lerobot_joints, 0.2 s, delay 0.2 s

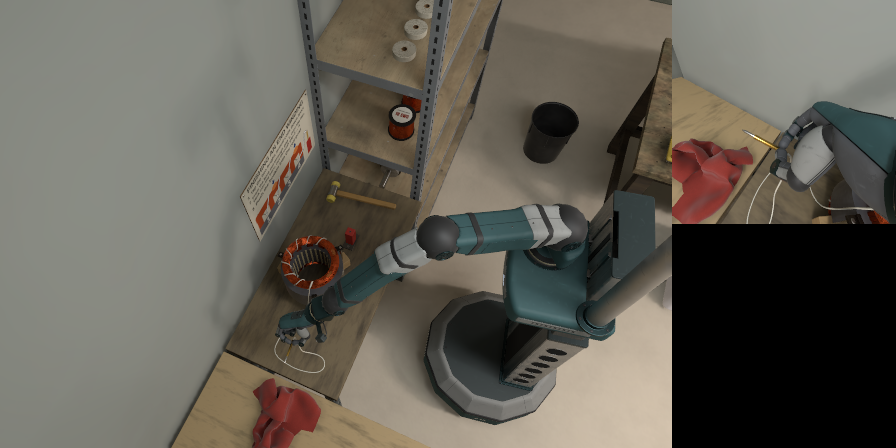R joints -27 66 75 -6 39, 695 360 1023, 4 44 -89, 100 -6 1, 0, tips 18 35 106, 20 51 108, 7 44 67. Torso joints 867. Base. Camera 377 693 2517, 17 -44 -88, -97 -25 -6
{"j1.pos": -27.0, "j2.pos": 66.0, "j3.pos": 75.3, "j4.pos": -6.2, "j5.pos": 39.2, "grip.pos": 0, "thumb_x.pos": 18.1, "thumb_y.pos": 34.8, "thumb_z.pos": 106.1, "index_x.pos": 19.8, "index_y.pos": 50.8, "index_z.pos": 107.8, "middle_x.pos": 6.5, "middle_y.pos": 44.0, "middle_z.pos": 66.9, "t1.pos": 866.8, "forward.pos": 0.0, "left.pos": 0.0, "turn_left.pos": 0.0}

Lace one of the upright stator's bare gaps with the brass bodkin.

{"j1.pos": -25.8, "j2.pos": 65.9, "j3.pos": 75.5, "j4.pos": -6.3, "j5.pos": 39.1, "grip.pos": 0, "thumb_x.pos": 18.5, "thumb_y.pos": 36.7, "thumb_z.pos": 105.1, "index_x.pos": 19.9, "index_y.pos": 48.4, "index_z.pos": 106.1, "middle_x.pos": 6.5, "middle_y.pos": 44.0, "middle_z.pos": 67.1, "t1.pos": 866.8, "forward.pos": 0.0, "left.pos": 0.0, "turn_left.pos": 2.0}
